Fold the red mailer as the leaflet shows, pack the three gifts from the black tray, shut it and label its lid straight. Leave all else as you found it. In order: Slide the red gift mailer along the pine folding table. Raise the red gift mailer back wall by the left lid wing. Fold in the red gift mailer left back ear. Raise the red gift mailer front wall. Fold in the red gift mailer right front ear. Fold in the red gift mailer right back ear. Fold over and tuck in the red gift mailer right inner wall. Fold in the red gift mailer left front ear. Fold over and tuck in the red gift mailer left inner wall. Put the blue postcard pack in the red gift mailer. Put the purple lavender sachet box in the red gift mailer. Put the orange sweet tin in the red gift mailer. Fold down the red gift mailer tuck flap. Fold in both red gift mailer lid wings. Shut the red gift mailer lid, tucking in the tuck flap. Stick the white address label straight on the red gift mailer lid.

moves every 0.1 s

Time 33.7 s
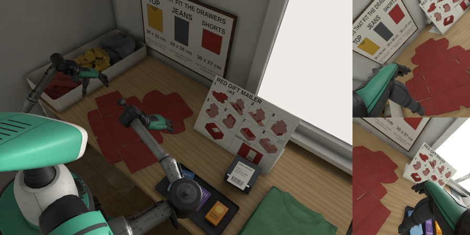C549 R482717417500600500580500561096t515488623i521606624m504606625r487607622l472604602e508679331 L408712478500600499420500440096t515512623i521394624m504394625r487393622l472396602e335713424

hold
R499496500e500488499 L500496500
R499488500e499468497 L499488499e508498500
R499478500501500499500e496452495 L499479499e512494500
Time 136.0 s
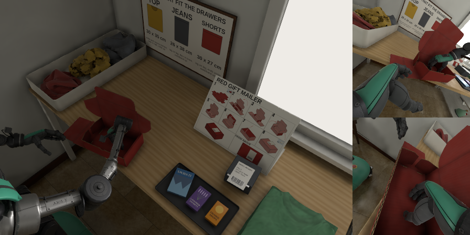C549 R434761434514598487430519568041t515519624i521575625m504575625r488575622l473577610e436701345 L363754427584542466464496407085t515503624i521403626m504404625r488403622l472402606e246714376

L502501500499500499500
Ri500519501
Rm501500501
L501502501t500495501i500501500m500503500r500502500l500502501
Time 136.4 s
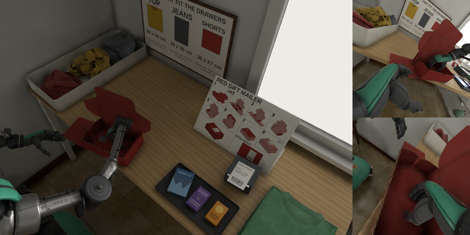C549 R434761434513598487430519568040t515519624i521575625m504575625r488575622l473577610e436701345 L363754427584541466464496407085t515503624i521403626m504404625r488403622l472402606e246713376

L503510500499497496500t500490501i500507500m500508500r500508500l500507503e501502502
L505519500498494493500t500488500i500510500m500512500r500512500l500510503e508508494
L506526501497492493500t500496500i500510500m500505500r500505500l500505502e523518470
Rm500501500 L506525501497492492500t500498500i500503500m500504500r500505500l500504500e538523450
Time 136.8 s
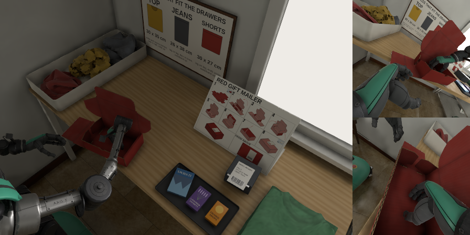C549 R434761434514598487430519568040t515519624i521574625m504574625r488575622l473577610e436701345 L365759427589534470470496405064t515493625i521413626m504414625r488413622l472411609e250717372

Rm499501500 L505525500497492492500t500501500i500498500m500501500l500502500e545521447
L504524501498491492500t500490500i500502500m500503500e543516459
L504524502498491492500t500500499i500501500m500501500e538512471
L504524503498492492500t500495500i500502500m500503500e534511482
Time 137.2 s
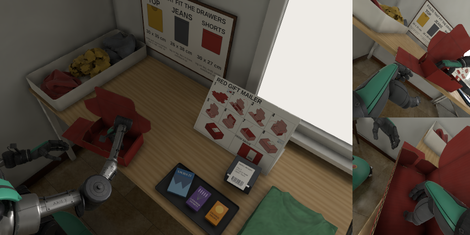C549 R434761434513598487430519568040t515519624i521574625m504574625r488575622l473577610e436701345 L367769427596521481481496402058t515488625i521415626m504416625r488415622l472413609e267724354

L507521508498493493500t500502500i500501500m499500500e527511494
L512516513498495495500t500501500m500499500e520512506
L518509520499497498500m500499500e512512519
Ri501519501m501500500 L521502524e506511525
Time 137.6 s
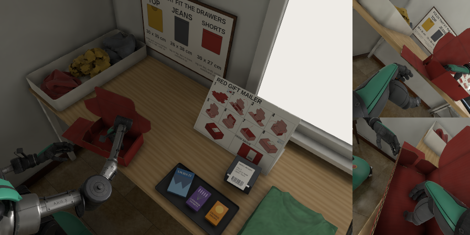C549 R434761434513598487430519568040t515519624i521575625m504574625r488575622l473577610e436701345 L371775432598513488488496401060t515490624i521416626m504416625r488415622l472413609e277729356

L517489520500501500500
L510479512501503501500
L505474505503504504500
L503475502505505508500
